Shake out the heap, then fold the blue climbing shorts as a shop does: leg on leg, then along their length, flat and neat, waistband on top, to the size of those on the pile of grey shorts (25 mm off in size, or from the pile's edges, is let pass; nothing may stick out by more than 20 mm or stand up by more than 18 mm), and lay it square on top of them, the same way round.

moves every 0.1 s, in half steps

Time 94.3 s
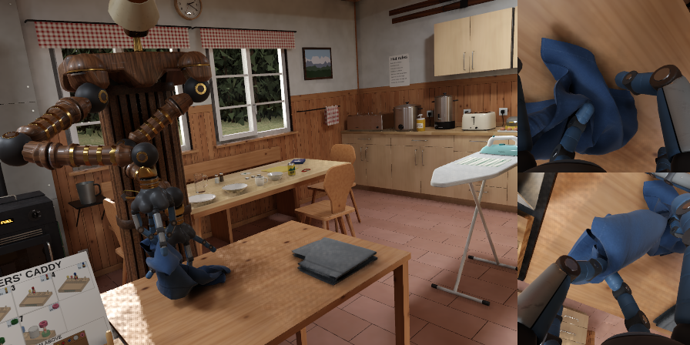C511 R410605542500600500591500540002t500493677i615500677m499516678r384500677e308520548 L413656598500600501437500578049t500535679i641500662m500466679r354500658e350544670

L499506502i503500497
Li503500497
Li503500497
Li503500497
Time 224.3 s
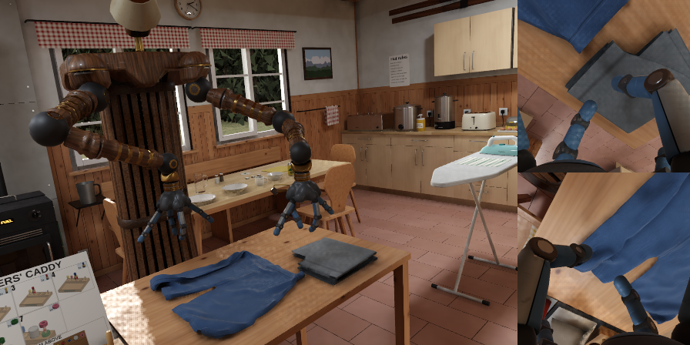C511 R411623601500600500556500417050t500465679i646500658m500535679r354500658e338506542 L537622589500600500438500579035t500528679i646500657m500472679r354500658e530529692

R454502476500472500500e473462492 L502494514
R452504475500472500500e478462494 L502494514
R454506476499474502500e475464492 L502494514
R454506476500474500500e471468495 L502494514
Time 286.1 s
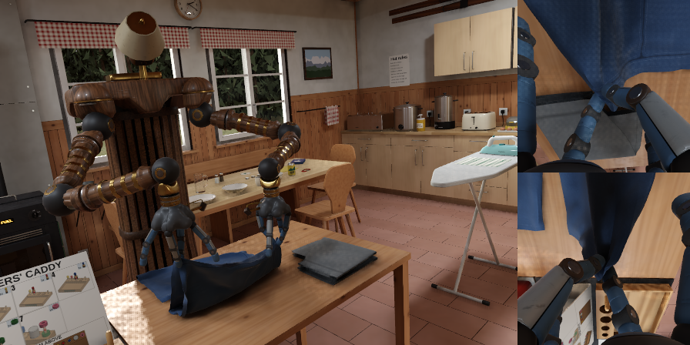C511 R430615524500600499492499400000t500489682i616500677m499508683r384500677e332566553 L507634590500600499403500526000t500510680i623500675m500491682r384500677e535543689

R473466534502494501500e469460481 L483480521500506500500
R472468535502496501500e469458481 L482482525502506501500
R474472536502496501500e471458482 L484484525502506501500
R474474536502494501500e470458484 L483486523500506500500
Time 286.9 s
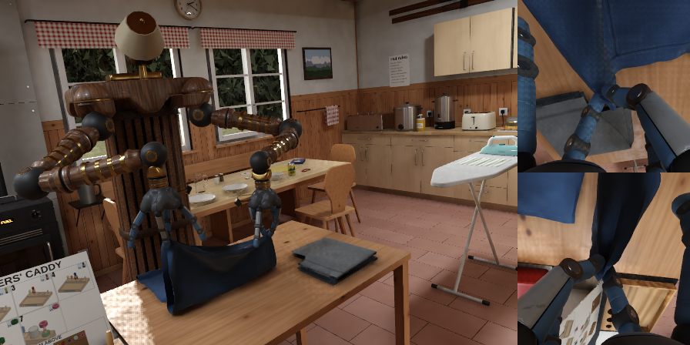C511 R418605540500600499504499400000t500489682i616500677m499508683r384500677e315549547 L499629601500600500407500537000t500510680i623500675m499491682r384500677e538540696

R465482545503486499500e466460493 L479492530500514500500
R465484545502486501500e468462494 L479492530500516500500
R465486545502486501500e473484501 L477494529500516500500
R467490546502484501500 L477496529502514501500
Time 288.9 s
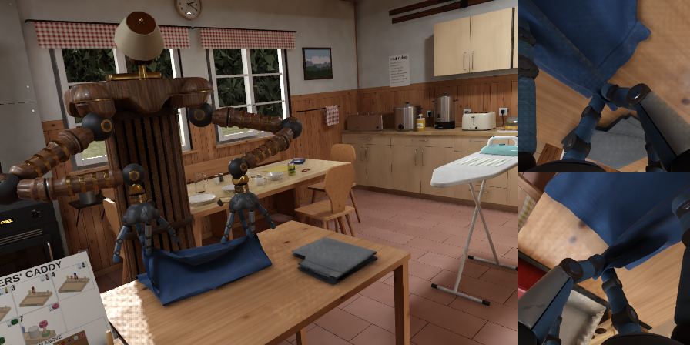C511 R386628582504600493562492422000t500489682i616500677m499508683r384500677e283553559 L480639627508599489453514587000t500509680i623500675m499491682r384500677e540539711

R474538536498488499500e479528525 L484522524496514494500
R475538535498488499500e478530527 L485522522495514496500
R475538535498490499500e484518519 L485520522495516496500
R477534531497490501500 L487520523496516494500
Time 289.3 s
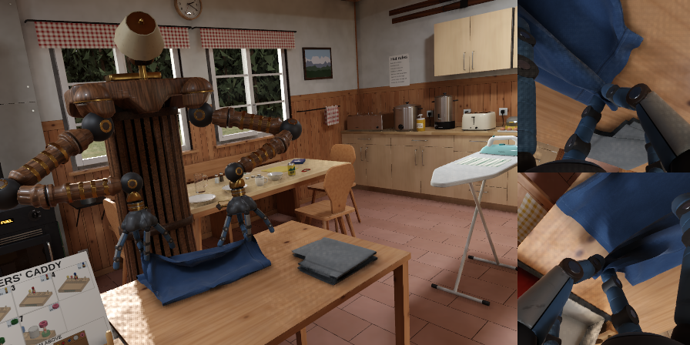C511 R381637590506599492569490428000t500489682i616500677m499508683r384500677e278558564 L477644631510598484465518592000t500509680i623500675m499491682r384500677e540541712

R477532529497490501500 L488520521496514494500e498504499
R480530528500492500500 L486520520496510498500e499504506
R481530526 L486518520496508500500
R482528525500498500500 L489518519494506499500
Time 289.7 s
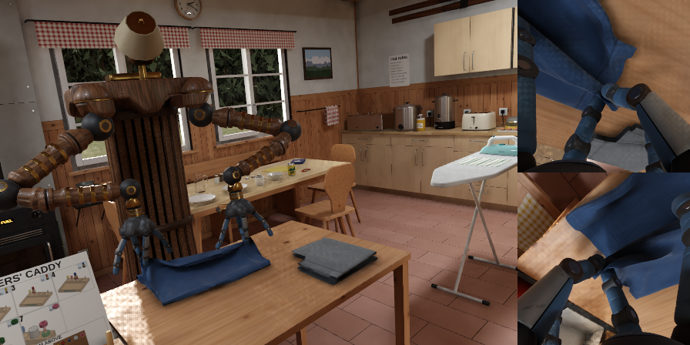C511 R377644595506599491572490432000t500489682i616500677m499508683r384500677e276560567 L475648635511597480472522593000t500509680i623500675m498491682r384500677e539543714

R482526525500496500500 L490518517494506499500
R484524524 L491518518496506500500
R485524522503496499500 L491516518495506502500
R485522517 L490516517495506502500
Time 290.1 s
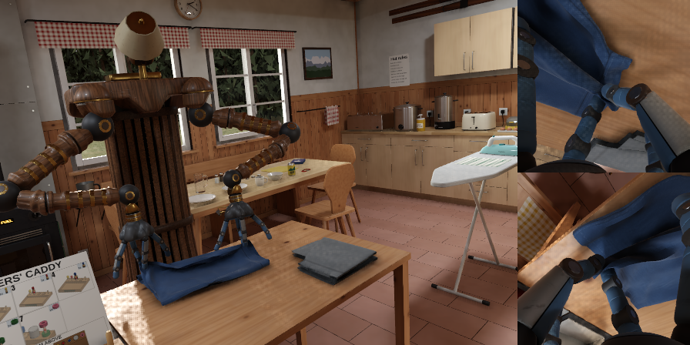C511 R373650600507599492574490434000t500489682i616500677m499508683r384500677e273562569 L473653639509597476476526594000t500509679i623500675m498491682r384500677e538546719

R486520516500496500500 L490516515496504500500
R490512511 L493508510
L496502505498502499500
hold
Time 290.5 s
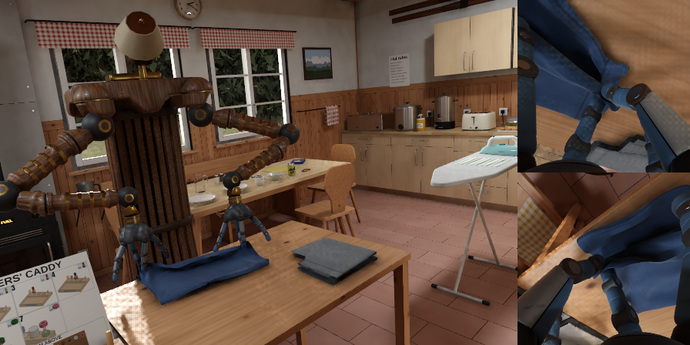C511 R372652601507599492575490435000t500489682i616500677m499508683r384500677e272562570 L471654640509596474478528594000t500509679i623500675m498491682r384500677e538548722

hold
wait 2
L501498503
R500500500
hold
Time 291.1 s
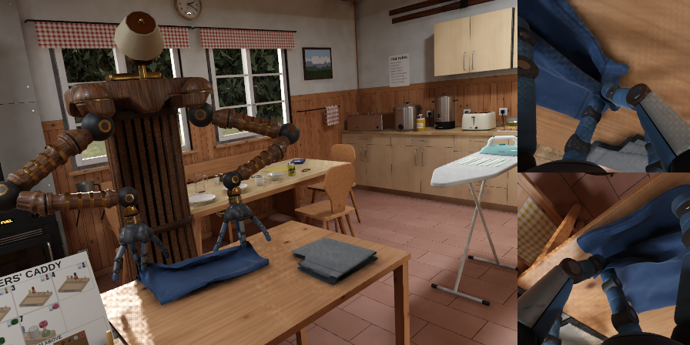C511 R372652601507599492575490435000t500489682i616500677m499508683r384500677e272562570 L472654640509596474478528594000t500509679i623500675m498491682r384500677e538547722

hold
hold
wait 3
R494504508502502501500 L497504505502496501500
R490512513502504501500 L493510510502494501500
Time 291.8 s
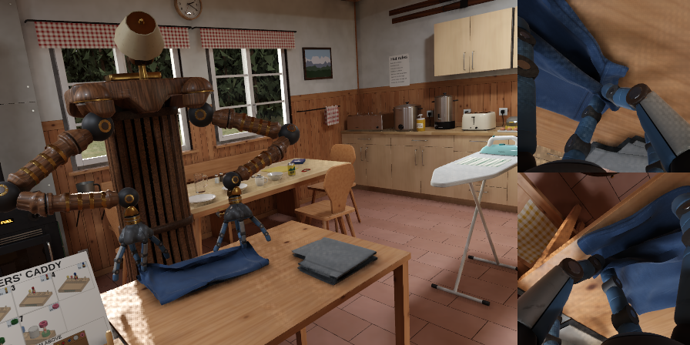C511 R372653602507600493574491434000t500489682i616500677m499508683r384500677e272562571 L471655641509596475476527593000t500509679i623500675m498491682r384500677e538548722

R488514512502506501500 L492512512502492501500
R490512511502506501500 L493510510504492502500
R490512511504504502500 L494510508504492502500
R492512512504504502500 L495512506504492500500
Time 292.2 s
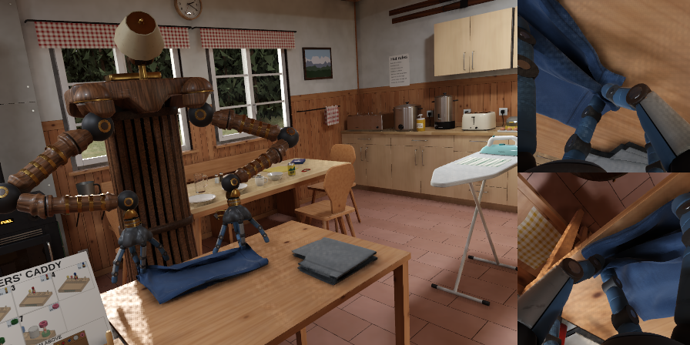C511 R370656604506600495572492431000t500489682i616500677m499507683r384500677e270564573 L470658642509597477470524592000t500509679i623500675m498491682r384500677e536552723

R493510510503506504500 L497510507504492502500e497508492
R494510508503506504500 L497508507503494504500
R495510506503504504500 L497508507503494504500
R495508506503504504500 L496506505504494502500
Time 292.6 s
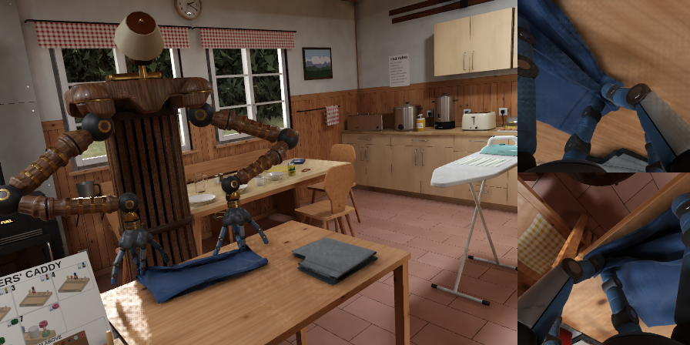C511 R369659606503600497569496428000t500489682i616500677m499507683r384500677e270566574 L469660644508598480465521591000t500509679i623500675m498491682r384500677e536554723

R497504505 L496502503502496501500
hold
R497500501
hold
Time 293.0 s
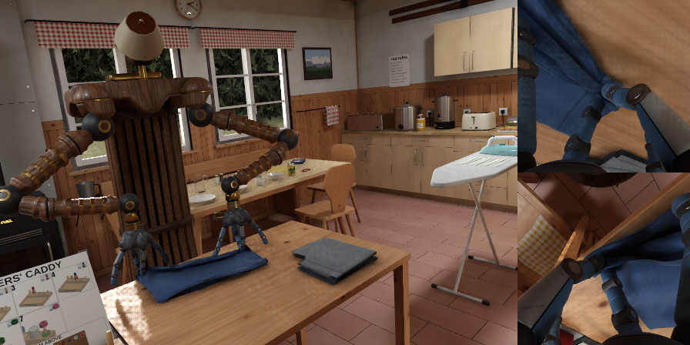C511 R368659606503600497569496427000t500489682i616500677m499507683r384500677e271567575 L469660644508598481464521591000t500509679i623500675m498491682r384500677e535554722

Rm501445455 L499500502i506500497
Rt500531477i506500498m501455466r495500498 Lt500474480m502540466r494500498
Rt500508491i518500490m501483486r482500490 Lt500494492i512500492m502513487r484500491
Rt500489497i523500486m501512495r472500483 Lt500512499i516500488m502486498r475500485
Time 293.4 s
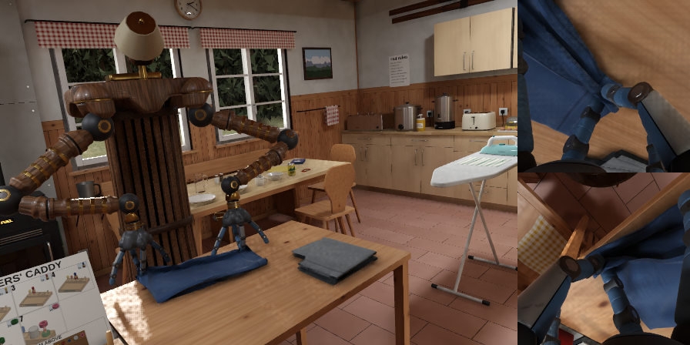C511 R368659606503600497569496427000t500488680i626500672m499507682r375500672e271567575 L469660644508598481464521591000t500509677i631500670m498490680r375500673e535554722

Rt500484499i520500487m501521498r478500486 Lt500516501i513500490m502484498r479500486
Rt500485499i516500488m501523497r485500489 Lt500518502i508500493m502482499r484500488
Rt500493500m501516500 Lt500509501i508500493m500489500r493500494
Rm500504500 Lt500502500m500497500
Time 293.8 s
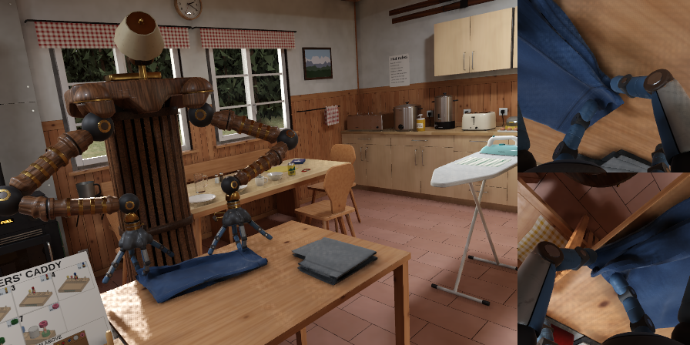C511 R368659606502600497569496427034t500474678i645500659m500527677r355500659e271567574 L469660644508598481464521591033t500527678i643500660m500474678r358500661e535554722

Rt500502500m500499501 Lm500500501
Rm500497501r499500499 Lt500498500m500501501
Rt500501500 Lr499500499
hold
hold
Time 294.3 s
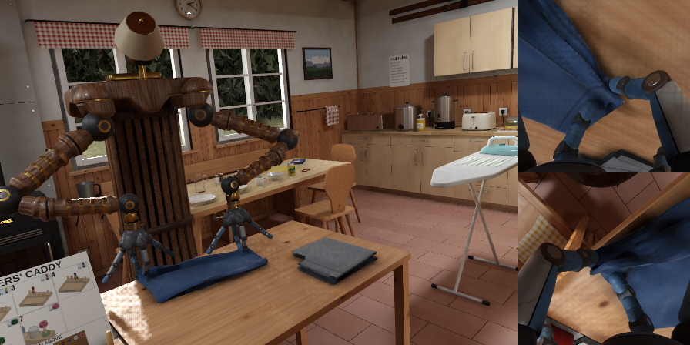C511 R368659606502600497569496427030t500475678i646500658m500525679r355500659e271567574 L469660644508598481464521591030t500525678i646500658m500475679r356500659e535554722

hold
L498498504r498500498
hold
L499498506
hold
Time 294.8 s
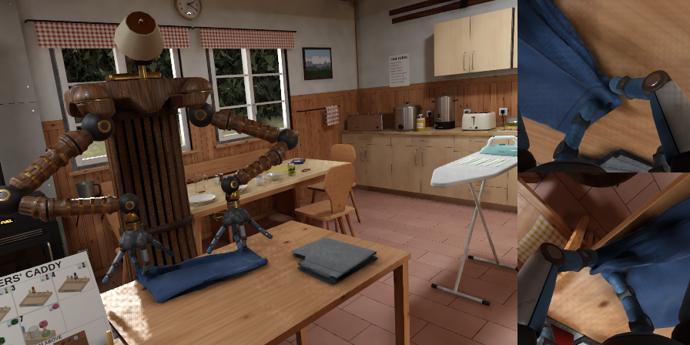C511 R368659606502600497569496427030t500475678i646500658m500525679r355500659e271567574 L469660644508598481464521591030t500525679i646500658m500475679r356500660e535554723

R497498501 L497498505r497500497
L497498505
R497498501 L497498505
R495488497 L500490509
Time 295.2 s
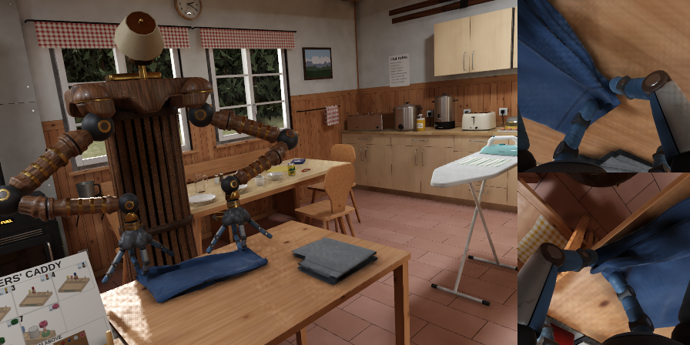C511 R368659606502600497569496427030t500475678i646500658m500525679r355500659e270567574 L469660645508598481464521591030t500525679i646500658m500475679r356500660e535554724

R492476494 L501476512
R489464490 L503464512
R487456490 L507456514
R491458487502508501500 L510456511504490502500
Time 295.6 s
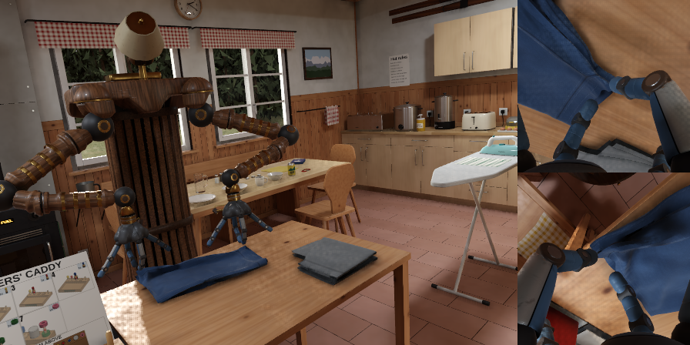C511 R366651603502600497568496427030t500475678i646500658m500525679r355500659e267562574 L470652648508598481463520591030t500525679i646500658m500475679r356500660e537549727

R498464481502516501500 L512462508508480506500e507476503
R506468474502522501500 L517466506512476508500
R510468465502522501500 L520466505512476508500
R516470457502522501500 L521468503512476508500
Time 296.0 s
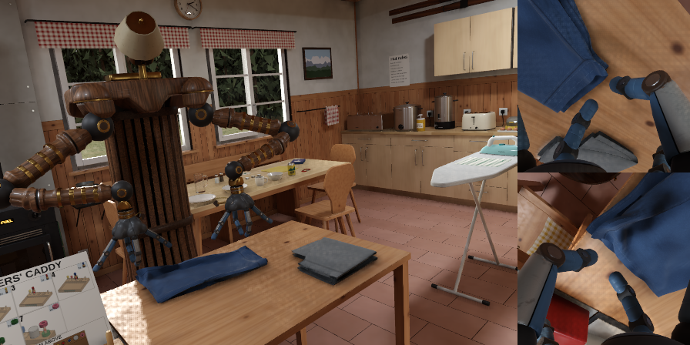C511 R367643596502600499556498417030t500475678i646500658m500525679r355500659e265560575 L474644649505599491446511584030t500525679i646500658m500475679r356500660e538545729

R520470452501522503500 L525468503512476508500
R527470448501522503500 L530468501512474508500
R529474443502522501500 L531470499512476508500
R521484461500514500500 L518480500506484505500
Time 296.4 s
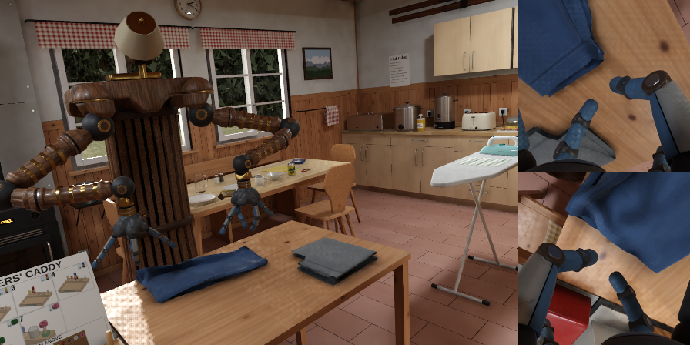C511 R373638585500600501541501409030t500475678i646500658m500525679r355500659e269562572 L480637649500600500432500573030t500525679i646500658m500475679r356500660e539541731

L506492501
R499498502
hold
hold
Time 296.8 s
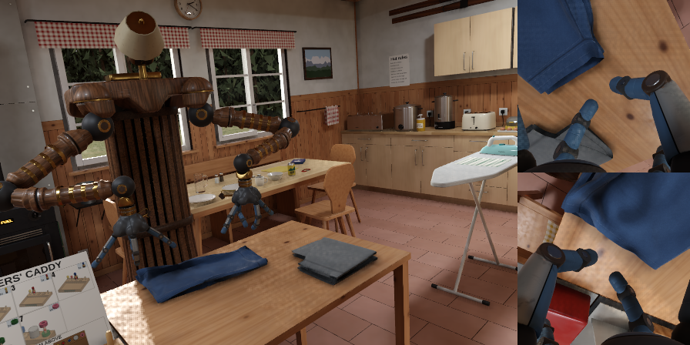C511 R373637584500600500541500409030t500475678i646500658m500525679r355500659e270562572 L480637649500600500431500572030t500525679i646500658m500475679r356500660e539540732

hold
L500502500
R500500500
L499500502
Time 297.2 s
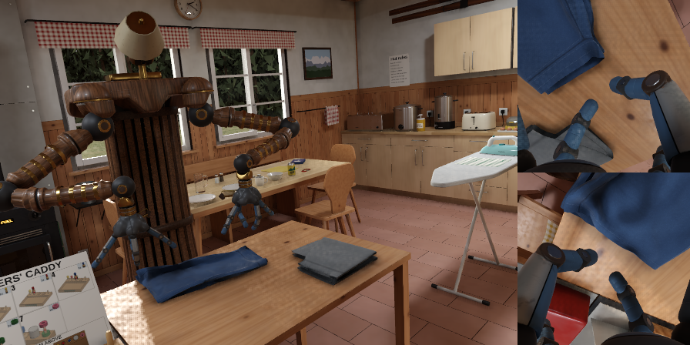C511 R374637584500600500541500409030t500475678i646500658m500525679r355500659e270562572 L480637649500600500431500572030t500525679i646500658m500475679r356500660e539541732

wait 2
Rt500498501i499500501m500503501r499500499
Rt500481506i493500506m500519506r506500505
Rt500454508i480500514m500549508r519500513
Rt500433503i470500518m500572502r527500516
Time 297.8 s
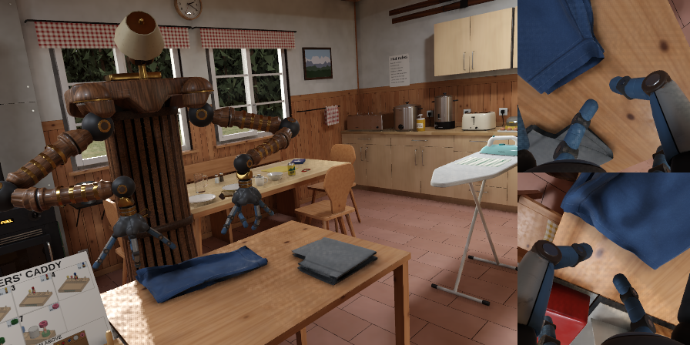C511 R374637584500600500541500409065t500457684i639500663m500542684r363500665e270562572 L480637649500600500431500572030t500525679i646500658m500475679r356500660e539541732

Rt500440497i471500516m500568495r523500513
Rt500458492i481500509r517500506
Rt500477494r509500502
Rm500507497
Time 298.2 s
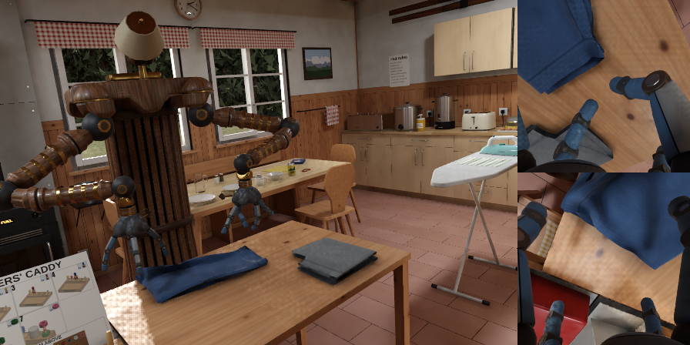C511 R374637584500600500541500409195t500393680i611500678m500608680r389500679e270562572 L480637649500600500431500572030t500525679i646500658m500475679r356500660e539541732

L499500502
Rt500500499 Lt500502501i500500501m500499500r497500497
Rt500502500 Lt500517506i493500506m500484506r503500503
Lt500546509i481500514m500454508r516500511
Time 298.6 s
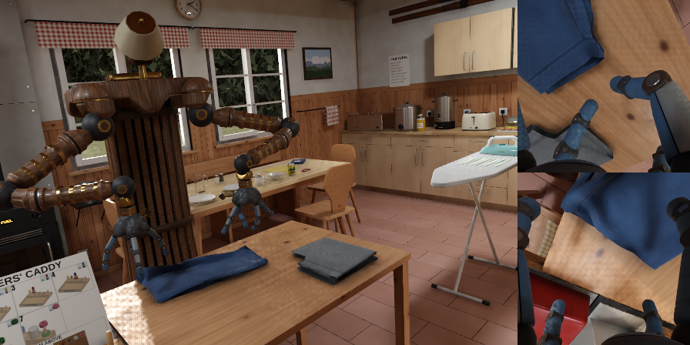C511 R374637584500600500541500409195t500389679i610500679m500610679r391500679e270562572 L481638649500600500431500572036t500528680i646500658m500472680r357500660e539541732

Lt500568503i470500519m500430503r527500516
Lt500560497i476500513m500431495r529500515
Lt500544492i483500507m500453492
Lt500523493i491500502m500477493r510500504
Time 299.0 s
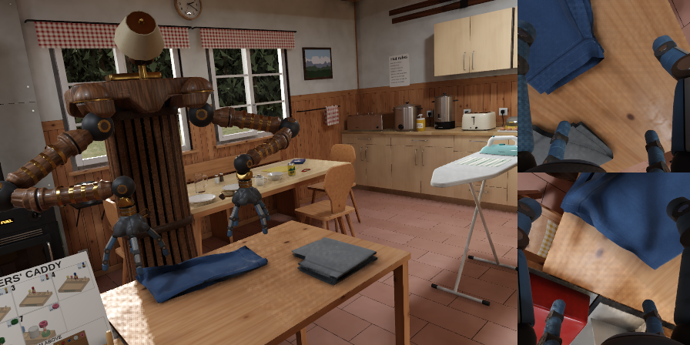C511 R374637584500600500541500409195t500390679i610500679m500610679r391500679e270562572 L480638649500600500431500572182t500600682i614500678m500398682r386500677e539541732

Lt500512496
hold
R502498501 L496498503t500500499
R513500491500504500500e517502488 L486500502500496500500t500498500
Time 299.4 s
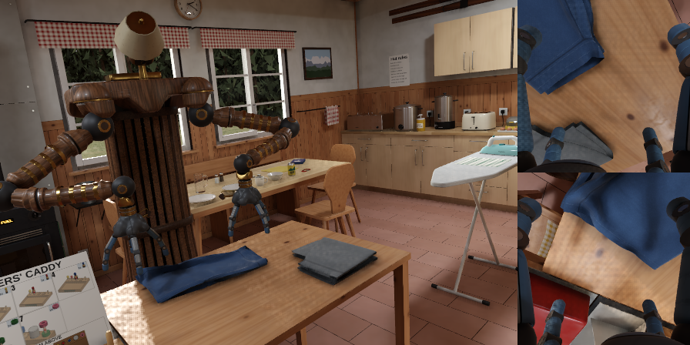C511 R374637584500600500541500409195t500390679i610500679m500610679r391500679e270562571 L480638649500600500431500572195t500612678i609500679m500390679r390500678e539541732

R528500478500508500500e531506481 L471502502500494500500
R545500466500512500500e546516478 L453506500500492500500
R559502459500516500500e559522475 L440508500500488500500
R564504459500516500500e565522475 L436508499501486498500
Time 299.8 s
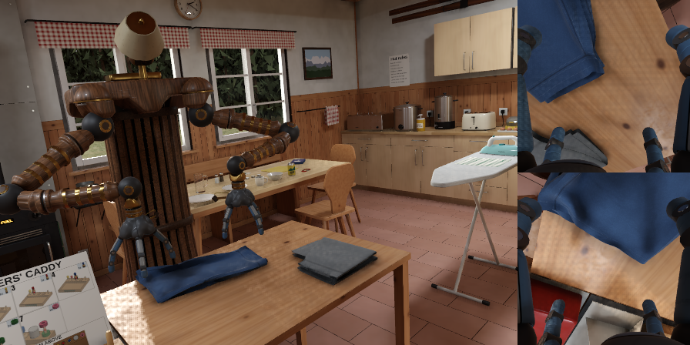C511 R383638577500600501532501405195t500390679i610500679m500610679r391500679e280565567 L471639649500600500426500567195t500610679i609500679m500390679r390500678e537548727

R565504462498516499500e566520478 L436506499500486500500
R564504468498518499500e565520480 L436508496500488500500
R562506476498518499500 L436510494500488500500
R561506483498516499500 L437510492500488500500e478546452
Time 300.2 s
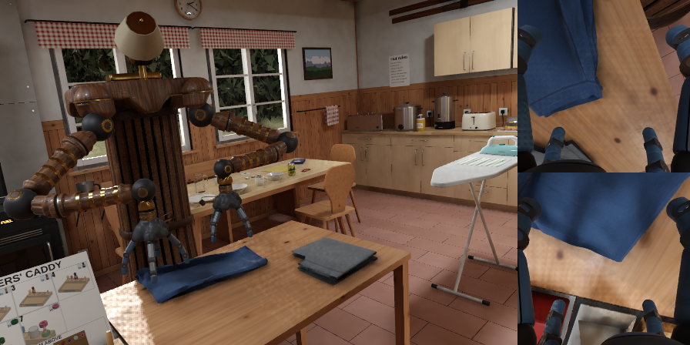C511 R398639569499600501519501402195t500390679i610500679m500610679r391500679e294569562 L457641648500600500419500559195t500610679i609500679m500390679r390500678e533559717

R561508487498514499500 L440510491500488500500e477544451
R561510489498514499500 L442510488500488500500e471548453
R561514493499516497500 L443512484500488500500e468550456
R563520499499516497500 L442512482499488502500e466546455
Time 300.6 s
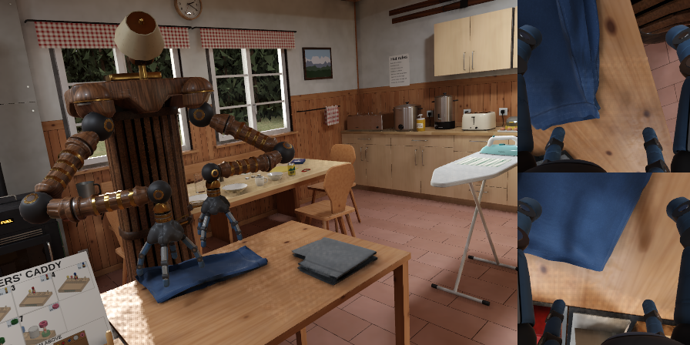C511 R412642566499600501507501400195t500390679i610500679m500610679r391500679e308573560 L444643645500600501414500551195t500610679i609500679m500390679r390500678e527569707

R564524500498514499500 L443512480499488502500
R567526503498514499500 L446512479500490500500
R567528508498514499500 L446512479500494500500
R567532512498514499500e567518508 L445514476500494500500
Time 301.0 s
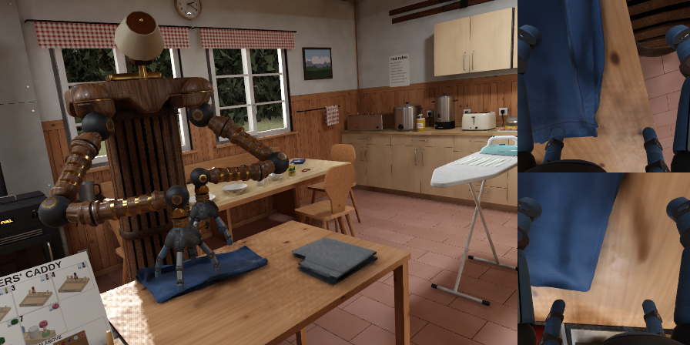C511 R427648567499600501496501400195t500390679i610500679m500610679r391500679e323578561 L432646640500600501410499544195t500610679i609500679m500390679r390500678e518579697

R568534515497516496500e569516508 L446516474498494499500
R570538520497516496500e568518515 L446516474497494501500
R566538525499514497500e568518519 L449516476499494502500
R553532523499510497500e554514517 L459512478500494500500
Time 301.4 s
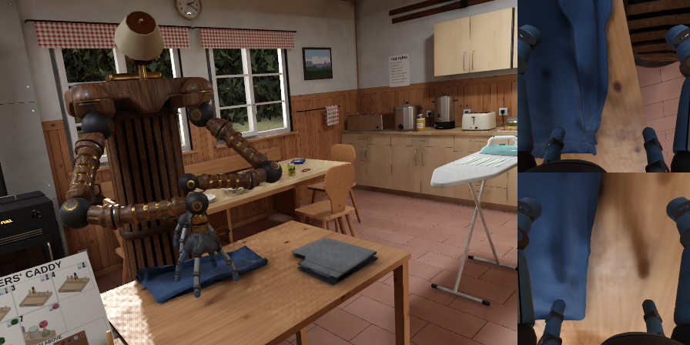C511 R442656570499600501484500401195t500390679i610500679m500610679r391500679e339582564 L421650634500600501408499540195t500610679i609500679m500390679r390500678e509587687

R540524519499508497500 L470510484498496499500
R519510511 L484504492497498501500
hold
R499498502
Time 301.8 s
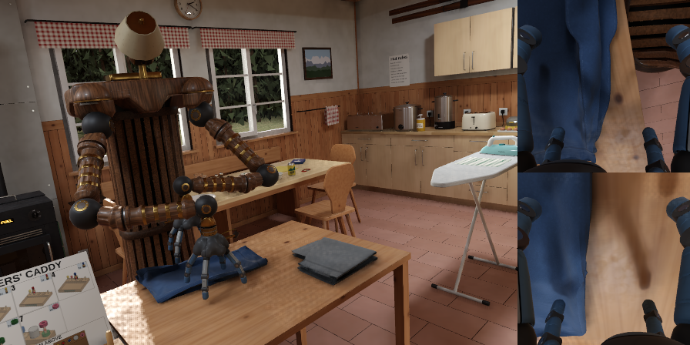C511 R448660573500600500480500402195t500390679i610500679m500610679r391500679e344583566 L417652631500600501407500538195t500610679i609500679m500390679r390500678e505590685

hold
hold
hold
L497498501
hold
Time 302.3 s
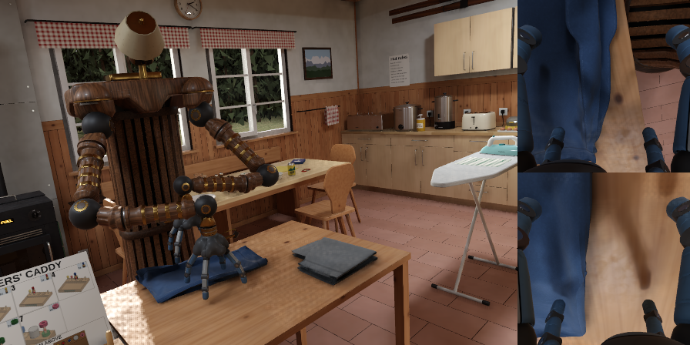C511 R448660573500600500480500402195t500390679i610500679m500610679r391500679e344583566 L417651631500600501407499538195t500610679i609500679m500390679r390500678e505590685

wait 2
R497500501
R497504501
R499508502
R499508502
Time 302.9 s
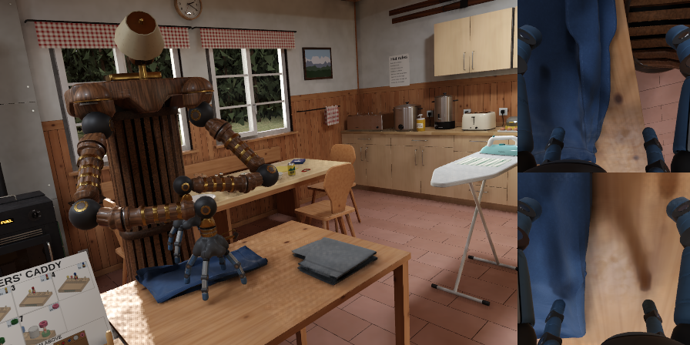C511 R447661572500600500481500402195t500390679i610500679m500610679r391500679e343584566 L417651631500600501407499538195t500610679i609500679m500390679r390500678e505590685

R499508502
R499508502
R499508502
R499506502
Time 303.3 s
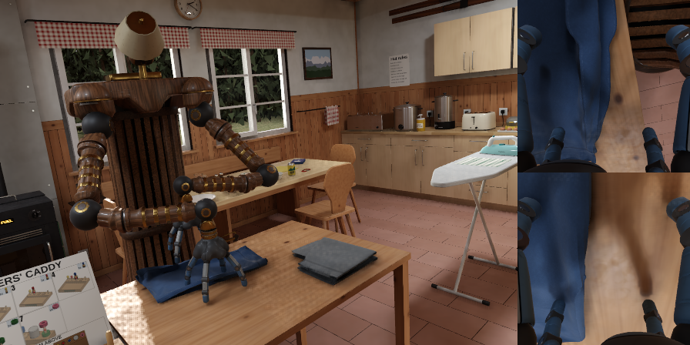C511 R448663573500600500481500402195t500390679i610500679m500610679r391500679e344585567 L417651631500600501407499538195t500610679i609500679m500390679r390500678e505590685

R499506502
R499508502
R499508502
R499508502
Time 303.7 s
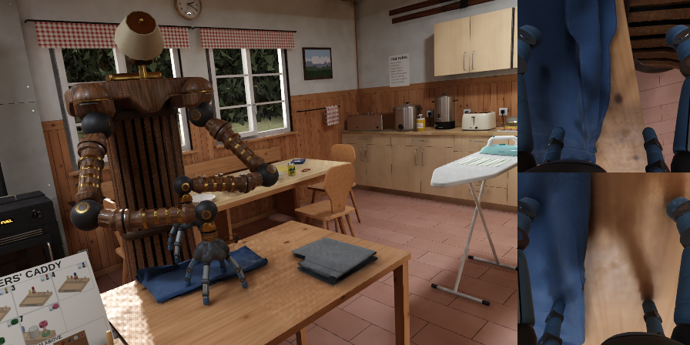C511 R448665573500600501481501402195t500390679i610500679m500610679r391500679e344585567 L417651631500600501407499538195t500610679i609500679m500390679r390500678e505590685

R497508501
R499498502500500500500
R499498502498500499500r500499501
hold
